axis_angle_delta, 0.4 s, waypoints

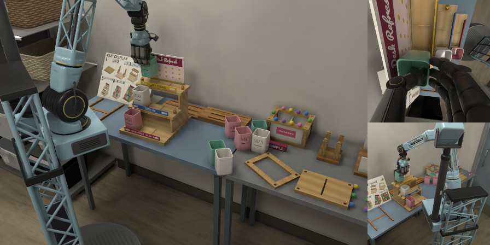R 565 340 366, 4 3 -100, -87 -49 -5, 0, tips 0 -13 175, 30 9 177, 0 9 178, -30 8 178. Base. Camera -137 -1249 1020, 43 74 -52, 85 -52 -3

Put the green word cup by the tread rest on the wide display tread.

position: 0.0 0.0 -1.3; rotation: 0.00 -1.00 0.01 0.4; thumb: 0.0 2.3 -1.2; index: 0.0 -1.2 -0.6; middle: 0.0 -1.1 -0.5; ring: 0.0 -1.4 -0.6
base: 0.0 0.0 0.0
